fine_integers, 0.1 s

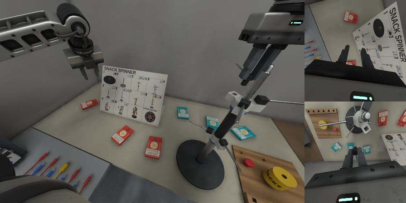R 439 -125 389, 0 0 -100, -19 98 0, 15. L 424 427 303, 21 37 -91, 87 -50 0, 36. Base. Head 20 40. Camera 120 29 504, 72 26 -64, 34 -94 0
43885,-12543,38857,2988,-31243,14,1484,42403,42710,30333,-24881,-14335,-5501,3585,0,0,0,3477,6997

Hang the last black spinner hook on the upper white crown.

41171,-9165,40857,7707,-30426,21,0,42360,42712,30312,-24886,-14339,-5498,3585,-17,-3,0,3468,6991
